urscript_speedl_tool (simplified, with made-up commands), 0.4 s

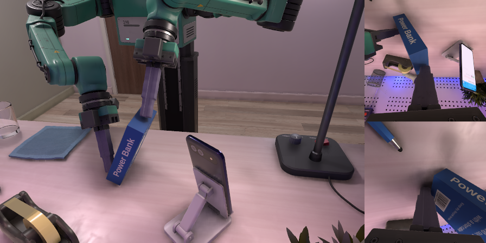R -183 357 441, 18 87 -47, 94 -29 -18, 0. L -78 207 422, -19 82 -54, 98 10 -18, 0. Camera 373, -2 48 88, 100 4 0

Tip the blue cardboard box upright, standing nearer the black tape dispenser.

right: speedl(in_tool([-0.014, -0.047, -0.032, -0.13, 0.00, 0.06]), a=5)
right: rq_move(255)
left: speedl(in_tool([-0.003, -0.114, -0.002, -0.16, 0.11, 0.10]), a=5)
left: rq_move(255)
